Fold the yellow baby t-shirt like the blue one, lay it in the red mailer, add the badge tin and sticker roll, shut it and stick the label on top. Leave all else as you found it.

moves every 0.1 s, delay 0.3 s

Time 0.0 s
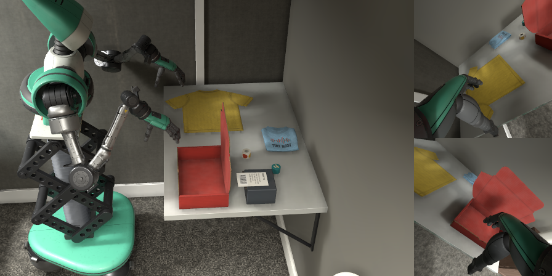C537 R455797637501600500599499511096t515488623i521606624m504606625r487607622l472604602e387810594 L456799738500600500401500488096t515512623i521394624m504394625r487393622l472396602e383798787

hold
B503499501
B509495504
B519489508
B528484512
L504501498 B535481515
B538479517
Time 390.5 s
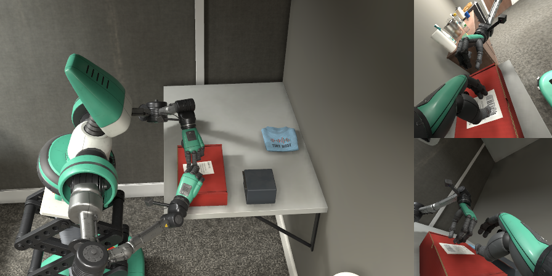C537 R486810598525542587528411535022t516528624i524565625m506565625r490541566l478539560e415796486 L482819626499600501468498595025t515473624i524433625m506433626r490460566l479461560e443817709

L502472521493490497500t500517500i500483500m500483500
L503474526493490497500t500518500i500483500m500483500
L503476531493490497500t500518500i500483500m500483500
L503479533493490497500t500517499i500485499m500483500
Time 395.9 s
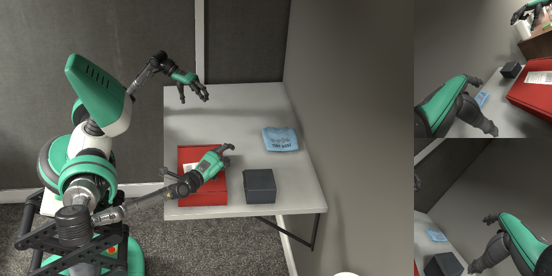C537 R512776577557557559539418542096t515488623i524606624m506607625r490541566l478539560e408761490 L484786688537591480421542544096t515512623i524394624m506394625r490460566l479461560e402818734

hold
hold
hold
hold
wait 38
done
